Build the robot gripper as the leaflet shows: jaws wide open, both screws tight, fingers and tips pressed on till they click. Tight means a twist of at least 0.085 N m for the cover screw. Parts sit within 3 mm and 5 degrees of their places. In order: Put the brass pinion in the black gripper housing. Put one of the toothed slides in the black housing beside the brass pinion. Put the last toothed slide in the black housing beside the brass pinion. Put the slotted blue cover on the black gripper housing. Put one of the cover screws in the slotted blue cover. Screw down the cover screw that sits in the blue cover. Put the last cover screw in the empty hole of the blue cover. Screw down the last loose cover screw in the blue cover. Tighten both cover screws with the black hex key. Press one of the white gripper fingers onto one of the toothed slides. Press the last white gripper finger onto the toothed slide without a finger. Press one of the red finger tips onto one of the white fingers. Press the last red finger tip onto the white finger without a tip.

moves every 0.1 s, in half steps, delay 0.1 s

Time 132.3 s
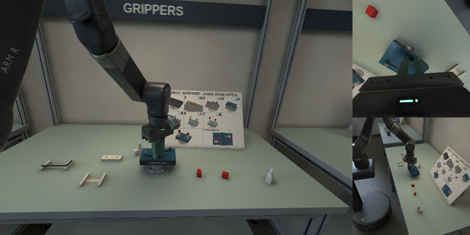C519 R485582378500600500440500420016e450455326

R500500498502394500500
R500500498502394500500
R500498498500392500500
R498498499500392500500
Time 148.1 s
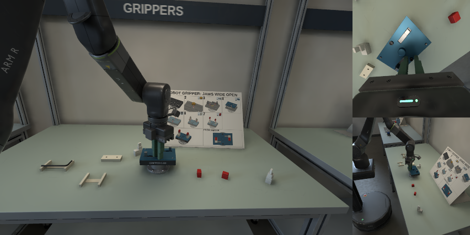C519 R485582378500600500576500435016e450455326

R500498498500498500500
R498498499500500500485
hold
hold
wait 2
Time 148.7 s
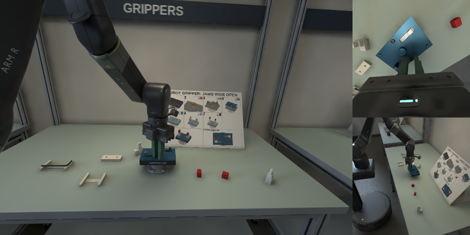C519 R485583378500600500582500443016e450455326

hold
hold
hold
R500498498500546500500
R500498498500592500500
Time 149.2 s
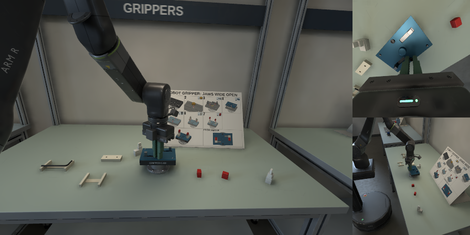C519 R485583378500600500579500439009e450455326

R500498498500606500500
R498498499500606500500
R498498499500606500500
R498498499500608500500
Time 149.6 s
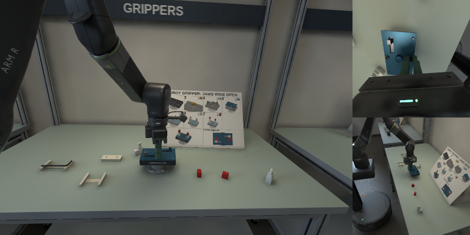C519 R485583378500600500521500402009e450455326

R498498499500608500500
R498498499500606500500
R498498500500606500500
R498498500500608500500
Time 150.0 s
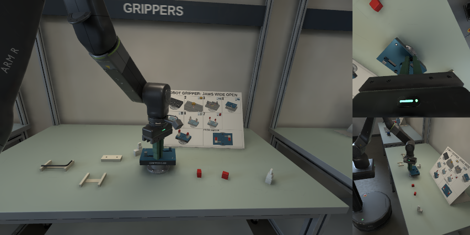C519 R485583378500600500435500424009e450455326

R498498500500608500500
R498498500502608500500
R500498500502608500500
R500498500500606500500
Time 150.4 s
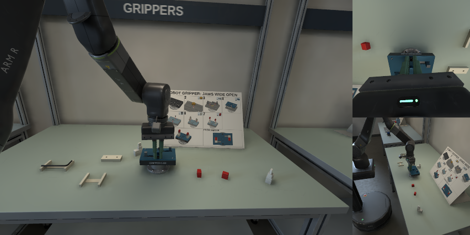C519 R485583378500600500400500496009e450455326

R500498500500606500500
R500498500502608500500
R500498500502608500500
R500498500502608500500
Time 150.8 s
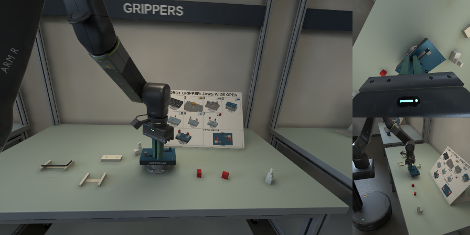C519 R485583378500600500429500570009e450455327

R500498500500608500500
R500498500500606500500
R502498500500606498500
R502498500501608498500
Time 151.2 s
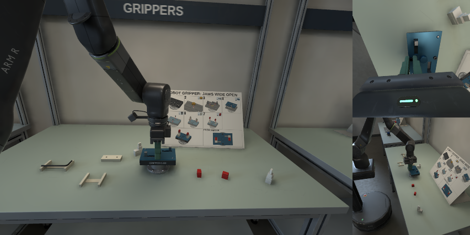C519 R484583378500600499503501600009e450455327

R502498500502608500500
R500498498502608500500
R500498498500608498500
R500498498500606498500
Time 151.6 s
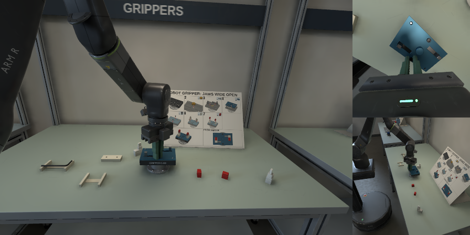C519 R485583378500600500575500566009e450455327

R500498498500606500500
R500498498502600500514
R500498498500562500507
R500498498500522500500
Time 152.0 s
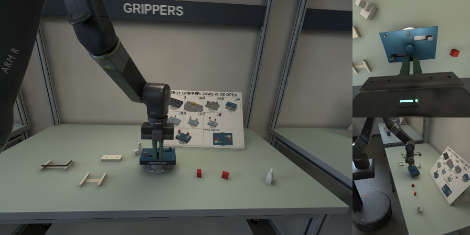C519 R485583378500600500600500497009e450455327

hold
hold
hold
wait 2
R500498498500454500500
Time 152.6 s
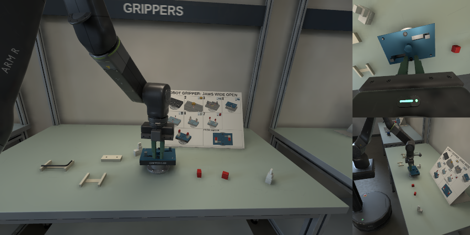C519 R485583378500600500600500493016e450455327

R500498498500410500500
R500500498500396500500
R498500499500394500500
R498498499500392500500
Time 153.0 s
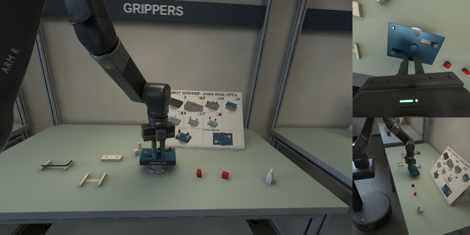C519 R485583378500600500589500545016e450455327

R500498498500392500500
R500498498500394500500
R500498498500394500500
R498498499500394500500
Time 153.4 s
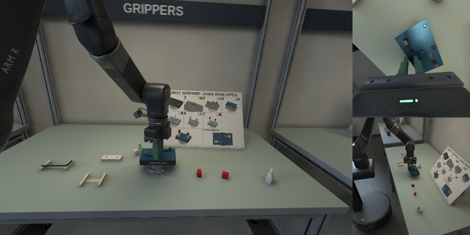C519 R485583378500600500528500596016e450455327

R498498499500394500500
R500498498500394500500
R500500498500394500500
R500500498500394500500
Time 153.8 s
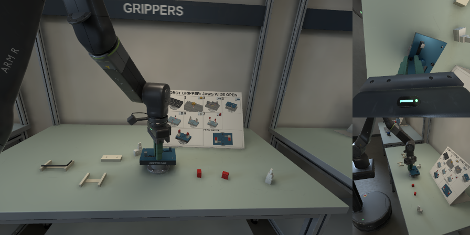C519 R485583378500600500450500586016e450455327

R498498499500394500500
R498498499500392500500
R499498496500392500500
R500498498500394500500
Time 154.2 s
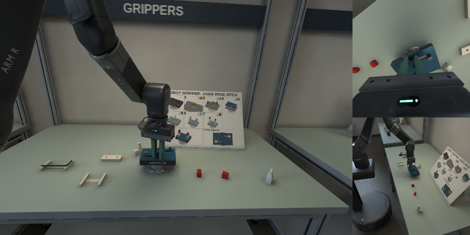C519 R485583378500600500403500523016e450455327

R500498498500402500500
R498500499500438500500
hold
hold
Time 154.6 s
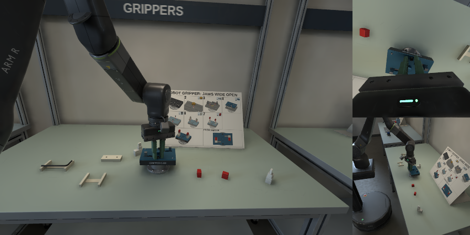C519 R485583378500600500410500457016e450455327

R500498498500500500484
hold
hold
hold
hold
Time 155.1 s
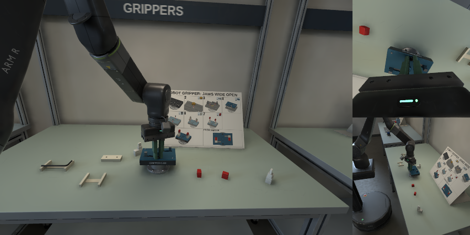C519 R485583378499600500410499456009e450455327

hold
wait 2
R500498498500546498500
R500498498500590498500
R500498498502604500500
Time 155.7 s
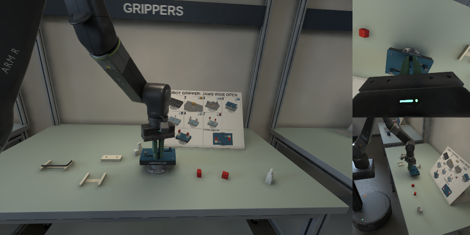C519 R485583378500600500405500469009e450455327

R500498498502606500500
R500498498500608500500
R500498498500606500500
R500498498500606500500
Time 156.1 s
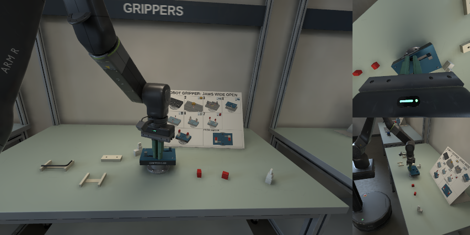C519 R485583378500600500412500548009e450455327

R500498498500606500500
R500498498500608500500
R500498498500608500500
R500498498500606500500
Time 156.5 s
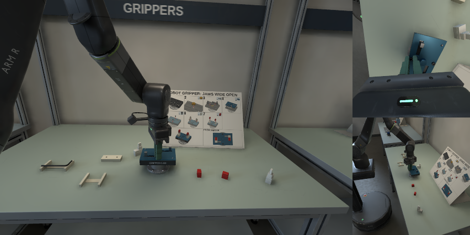C519 R485583378500600500474500597009e450455327

R500498498500606498500
R500498498500606498500
R500498500502606500500
R500498500502606500500
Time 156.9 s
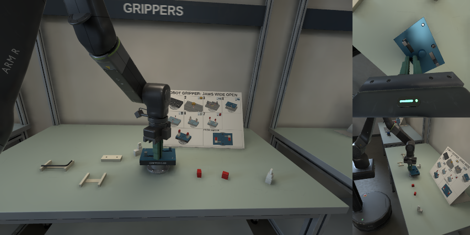C519 R485583378500600499552501585009e450455327

R500498500500606500500
R500498500500606500500
R500498500500600498514
R500498500501562498507
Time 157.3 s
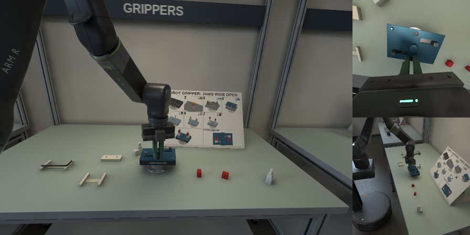C519 R485583378499600499598501521009e450455327

R500498500502522500500
hold
R500498498
hold
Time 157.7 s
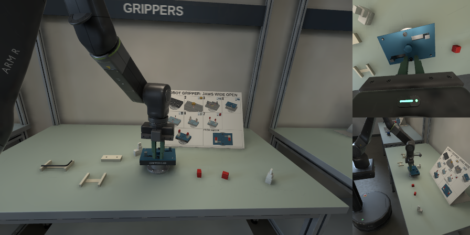C519 R485583378500600500600500492016e450455327

hold
hold
R498498499500454500500
R498498499500408500500
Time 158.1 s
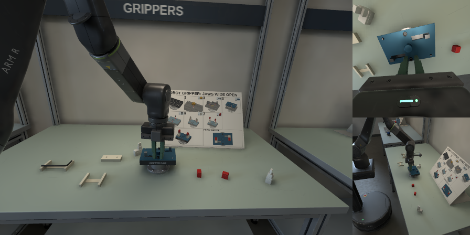C519 R485583378500600500600500493016e450455327

R500498498500394500500
R500500498500392500500
R500500498500392500500
R498498499502392500500
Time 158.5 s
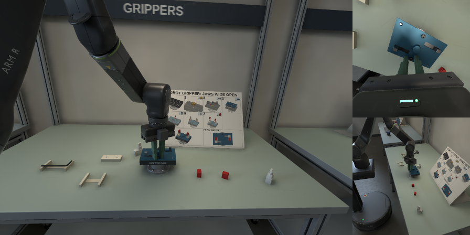C519 R485583378500600500578500563016e450455327

R498498499502392500500
R500498498500394500500
R500498498500394500500
R500498498500392500500
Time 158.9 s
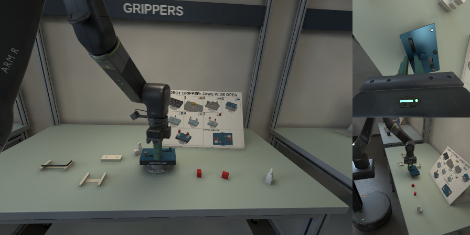C519 R485583378500600500517500599016e450455327

R499498496500392500500
R498500499500392500500
R498500499500394500500
R500498498500394500500
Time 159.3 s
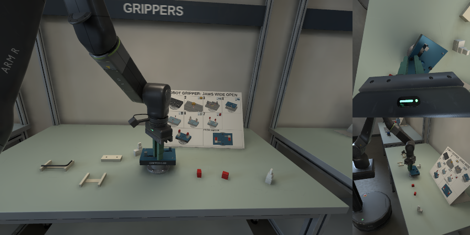C519 R485583378500600500432500573016e450455327

R500498498500392500500
R500498498500392500500
R498498499500392500500
R498498499502392500500
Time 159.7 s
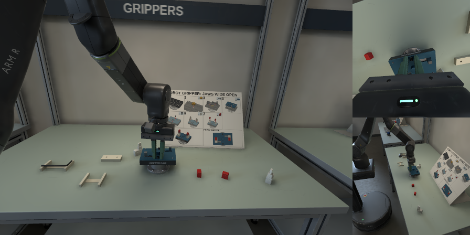C519 R485583378499600500400499500016e450455327

R500498498502394500500
R500498498500394498500
R500498498500392498500
R498500499500392500500
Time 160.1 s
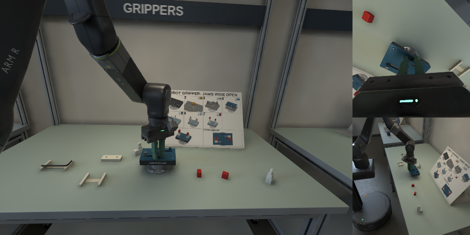C519 R485583378500600500431500427016e450455327

R500498498500392500500
R500498498500392500500
R498498499500394500500
R498500499500394500500
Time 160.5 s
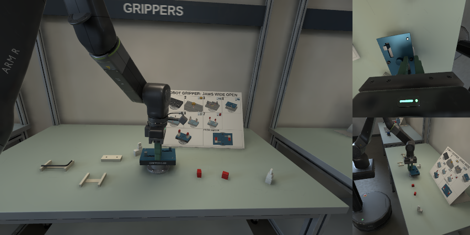C519 R485583378500600500507500400016e450455327

R500498498500392500500
R500498498500400502500
R500498498500438502500
hold
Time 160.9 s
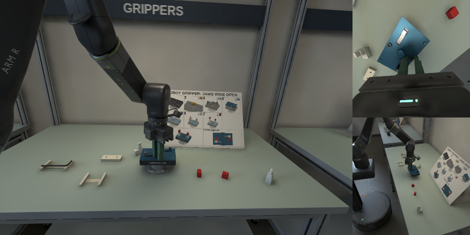C519 R485583378500600499576500435016e450455327

hold
R498498499502500500484
hold
hold
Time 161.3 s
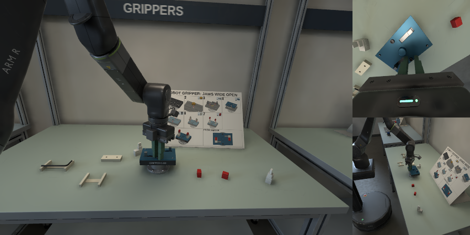C519 R485583378500600500582500443016e450455327

hold
hold
hold
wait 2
R500500498500544500500
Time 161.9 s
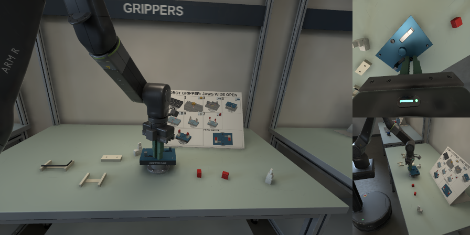C519 R485583378500600500582500443009e450455327

R500500498500590500500
R500500498500604500500
R500500498500604500500
R500500498500606500500
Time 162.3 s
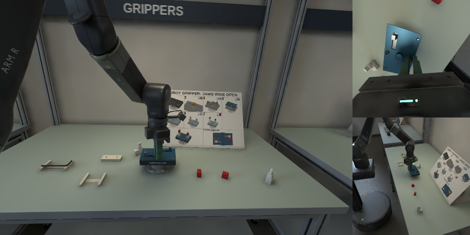C519 R485583378500600500532500405009e450455327

R500500498500606500500
R498500499500606500500
R498498499500606500500
R498498500500604500500
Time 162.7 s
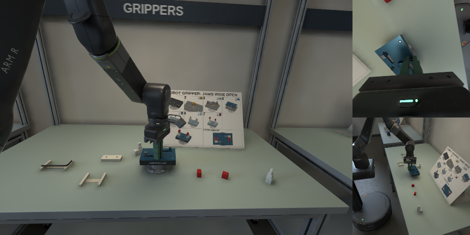C519 R485583378500600500454500411009e450455327

R500498500500604500500
R500498500500606500500
R500498500500606500500
R500498500500606500500
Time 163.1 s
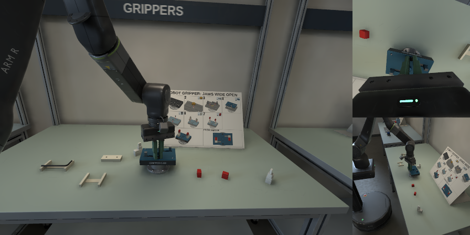C519 R485583378500600500404500472009e450455327

R500498500500604500500
R500498500502604500500
R500498500502606500500
R500498498500606500500
